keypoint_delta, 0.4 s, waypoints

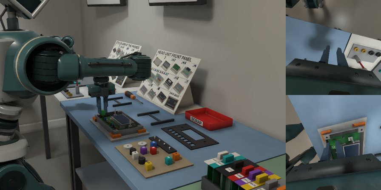R -183 446 1314, 0 100 0, 89 0 46, 17. L -384 377 1599, 0 100 -1, -47 0 88, 23. Base. Camera 507, 0 27 96, 100 0 0

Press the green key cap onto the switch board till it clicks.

R501508501516500508486500492 B500500500
